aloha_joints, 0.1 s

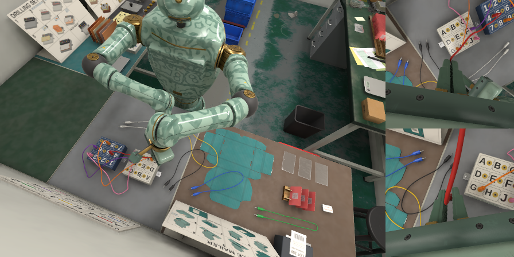R joints 110 3 -97 94 -139 81 -137, 532 115 155, 51 27 -81, 53 -85 5, 11. L joints 117 23 -87 67 -110 110 -30, 612 113 273, 10 -23 -97, -65 -75 11, 2. Torso joints 258. Base. Camera 761 273 875, -44 -11 -89, -36 93 6
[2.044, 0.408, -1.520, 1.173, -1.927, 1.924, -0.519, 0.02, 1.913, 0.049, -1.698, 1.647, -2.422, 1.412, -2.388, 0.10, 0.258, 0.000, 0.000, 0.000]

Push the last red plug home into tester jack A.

[1.969, 0.361, -1.441, 1.023, -1.919, 1.777, -0.461, 0.00, 1.940, 0.054, -1.674, 1.517, -2.320, 1.437, -2.468, 0.00, 0.257, 0.000, 0.000, 0.000]
